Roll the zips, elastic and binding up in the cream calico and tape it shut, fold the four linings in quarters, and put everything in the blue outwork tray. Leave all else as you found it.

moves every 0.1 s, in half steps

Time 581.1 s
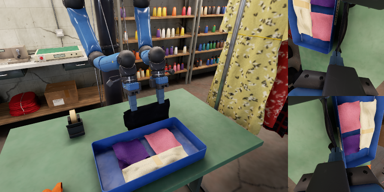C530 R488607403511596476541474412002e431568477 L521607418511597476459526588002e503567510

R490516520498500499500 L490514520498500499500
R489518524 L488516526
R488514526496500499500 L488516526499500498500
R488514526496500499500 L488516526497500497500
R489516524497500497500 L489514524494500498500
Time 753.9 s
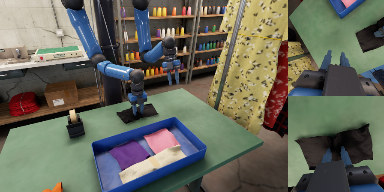C530 R491638440500600500408500460027e429575490 L543599457516593466408527529030e504582541

R499504502500500500495
hold
R498504499500500500495
hold
R499504502500500500495
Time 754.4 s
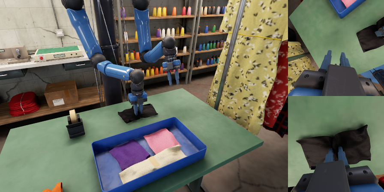C530 R491638440500600500408500460018e429575490 L543599457516593466408527529030e504582541

hold
R498504501500500500496
hold
R498504501502500501497
hold
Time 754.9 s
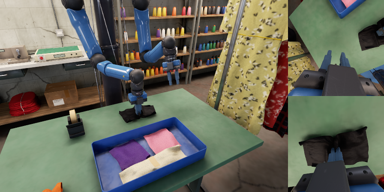C530 R491638440500600500408500460003e428575491 L543599457516593466408527529030e504582541

R500504500500500500497
hold
hold
R498504501499500502504
hold
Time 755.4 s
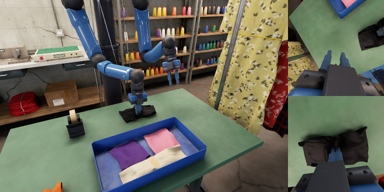C530 R491638440500600499408500460003e429575491 L543599457516593466408527529030e504582541

hold
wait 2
R499494502
R499482502
R500476500
R498474499
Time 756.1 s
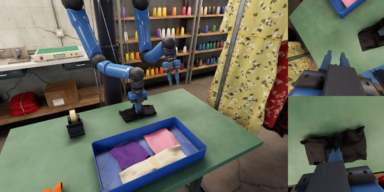C530 R491635440500600500408500460003e428575491 L543600457516593466408527530030e504582541

R500474500
R500476500
R500476500
R500474500
R500474500
